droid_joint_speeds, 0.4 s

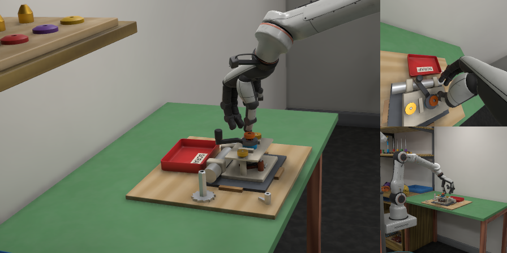R joints -2 0 111 -41 46 37, 621 -29 130, -1 1 -100, 87 -49 -1, 27, tips 19 45 175, 34 93 178, 9 93 178, -14 57 94, -30 56 84. Torso joints 324. Base. Camera -67 1254 659, 52 -78 -34, -84 -53 -6

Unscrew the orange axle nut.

[-0.15, -0.01, -0.02, -0.10, 0.11, 0.14, 0.77, -0.001, -0.012, 0.004, 0.000, 0.000, 0.000, 0.000, 0.000, 0.000, 0.000, 0.000, 0.000, 0.000, 0.000, 0.000, 0.000, 0.000, 0.000, 0.000]
